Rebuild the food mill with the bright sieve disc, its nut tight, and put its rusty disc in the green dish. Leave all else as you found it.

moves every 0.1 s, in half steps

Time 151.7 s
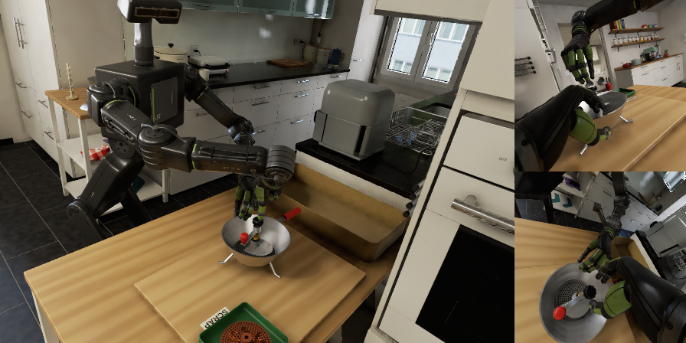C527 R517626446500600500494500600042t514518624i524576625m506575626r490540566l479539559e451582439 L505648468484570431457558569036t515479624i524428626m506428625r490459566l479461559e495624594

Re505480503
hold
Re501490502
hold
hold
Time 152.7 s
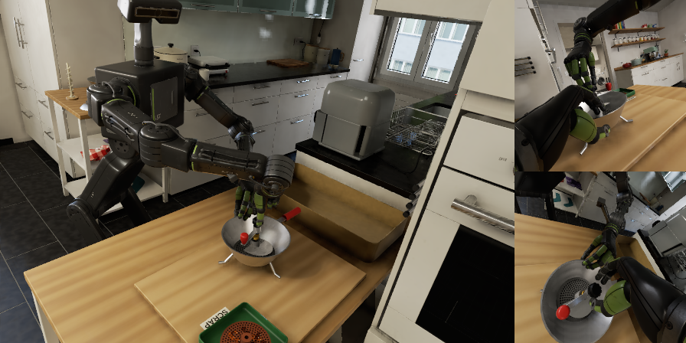C527 R517632446500600500494500600035t515523624i524573625m506572625r490540565l479539559e450582439 L505648468484570431457558569026t515474624i524434626m506432625r490459566l479461559e495624594

R497514503t500498500i500501500m500502500r500500501l500500501 Lt500496499i499503499m500502499r500500499
Ri500501500m500502501r500500501 Lt500498500i500501500m500502500r500501500
Lt501494499i500504499m500503499r500500499
Lt501489497i499506498m500506498r500500497l500500498
Rt500505500i500494500m500494500 Lt500497500i500505500m500504500r499500500l500500501
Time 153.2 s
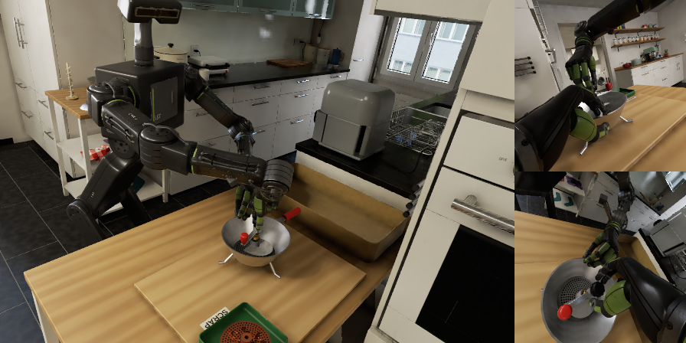C527 R517634446500600500494500600037t515521624i523573625m506573625r490540566l479539560e450583439 L505647468484570431457558569016t516468623i523438625m506436624r490460565l479461559e495624594

R499496504t500512500i500488500m500488500 Lt499499501i500502501r500500501l500500501
R499496504500504500500i500488500m500488500 Li501501501m500502501
R499496504500524500500t500501499i500500499m500500499e478496482 Lt500499501i500504500m500504501r500500501
R497498503500548500500t501508497i499499498m500498497r500500498l500500498 Lt500497500i500505500
R496498501498576500500t502517494i498495497m500496496r500500497l501500497 Lt500496500m500504500
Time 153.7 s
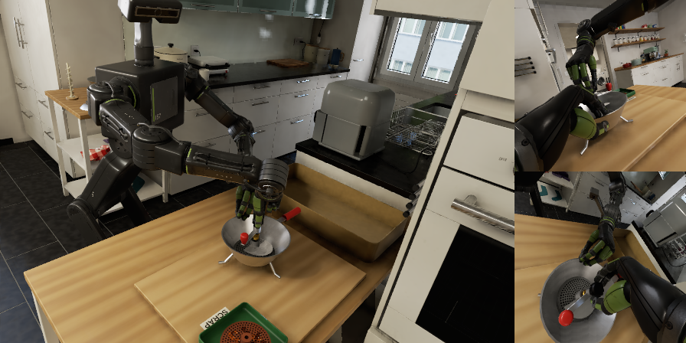C527 R517634446500600500506500600026t515526625i524567626m506567626r490540566l479539560e445583434 L505647468484570430457558569011t515467624i524442625m506441625r490460566l478461560e495624594

R495500503498596500500t503519494i499493498m500493497e408494438 Lt500496500i500499500m500505500
R494498507500600498500t503518495i499490498m500492498r500500497l501501497 Lt500496500m500505500
R496496509500594498500r500500497e427476463 Lt500496500m500505500
R498496508500586500500t504517495l500500498e446470476 Lt500496500m500500499
R499498506500578500500t505518495r500500497l500500498e464468487 Lt500496500
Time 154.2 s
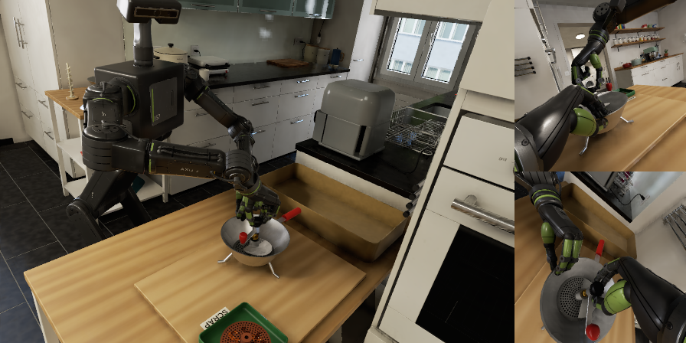C527 R517634446499600500582500557022t513528623i524566625m507565624r490540561l479540555e424578422 L505647468484570431457558569002t515461624i524442625m506446626r490460566l478461560e495624594

R499498506498574500500m499493497l500500498 Lt500499500i500501500m500503499
R499498506498570500500 Lt501491497i499505499m500507498r500500498l501500498
R500498506498570500500t505519494r500501497l500501498 Lt502484493i498509497m499511496r500500497l501500497
R500498506498572500500e511480505 Lt502480491i498510496m499511494
R500498506498576500500 Lm499511494r500500497l501500497
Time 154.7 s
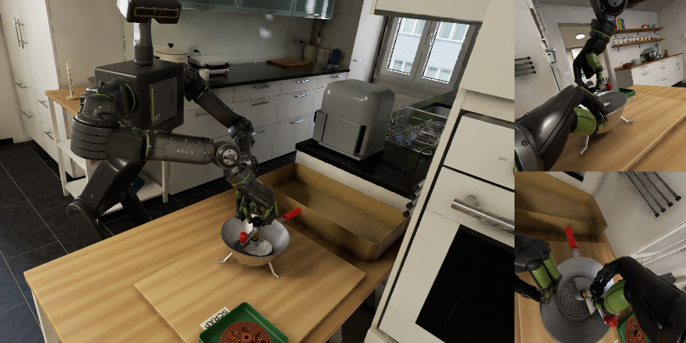C527 R516634446500600500600501494022t514528624i524566625m506565624r490541557l479541552e422571421 L505648468484570431457558569000t516458624i523445625m506447625r490460563l479461557e495624594

R500498506498586500500e539488516 Lt502480492m499512494r500500497
R500498506498594500500t506519495r499501499l500501499 Ll501500498
R503496505498602500500e572494535 Lr500500497l500500498
R503496505496608499500
R503496505496610501500r500502499e589498556 Li499508497r500499497l500500498
